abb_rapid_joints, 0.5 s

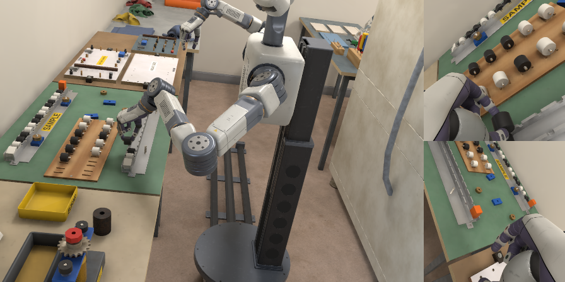R joints 102 107 -80 117 114 -78 -27, 355 -440 225, 0 0 -100, 77 64 0, 25, tips 15 19 124, 15 75 125, 6 43 74, -10 40 66, -21 39 59. L joints 57 50 -63 123 -141 86 -115, 521 181 64, 1 0 -100, -100 -1 -1, 9, tips 15 -31 124, 15 -65 125, 7 -45 63, -10 -43 56, -22 -41 51. Torso joints 673. Base. Camera 301 1512 813, -5 -88 -48, -99 -1 12
T_ROB_R: MoveAbsJ [102.4,107.3,-79.7,117.3,114.4,-78.4,-27.4], vmax, fine, tool0;
T_ROB_R: g_MoveTo 24.7;
T_ROB_R: Set_thumb [14.6,19.4,124.0];
T_ROB_R: Set_index [15.3,74.8,125.3];
T_ROB_R: Set_middle [6.3,43.3,73.9];
T_ROB_R: Set_ring [-9.8,40.5,66.0];
T_ROB_R: Set_little [-21.2,38.7,59.2];
T_ROB_L: MoveAbsJ [57.5,50.0,-62.8,123.0,-140.9,86.0,-115.5], vmax, fine, tool0;
T_ROB_L: g_MoveTo 9.1;
T_ROB_L: Set_thumb [15.5,-30.8,124.5];
T_ROB_L: Set_index [15.0,-64.6,125.2];
T_ROB_L: Set_middle [6.8,-45.1,62.5];
T_ROB_L: Set_ring [-10.0,-43.1,55.7];
T_ROB_L: Set_little [-21.7,-41.3,51.0];
Set_torso [672.8];
Set_base [0.0,0.0,0.0];

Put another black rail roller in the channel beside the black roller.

T_ROB_R: Set_thumb [14.3,20.0,124.8];
T_ROB_R: Set_middle [6.3,43.7,73.7];
T_ROB_R: Set_ring [-9.9,40.5,66.2];
T_ROB_R: Set_little [-20.8,38.8,59.2];
T_ROB_L: MoveAbsJ [56.3,48.7,-64.3,125.4,-143.2,87.9,-112.5], vmax, fine, tool0;
T_ROB_L: g_MoveTo 0.0;
T_ROB_L: Set_thumb [17.0,-44.7,120.4];
T_ROB_L: Set_index [17.1,-51.0,121.2];
T_ROB_L: Set_middle [6.8,-45.2,62.5];
T_ROB_L: Set_ring [-10.3,-42.5,55.8];
T_ROB_L: Set_little [-21.2,-41.0,51.4];
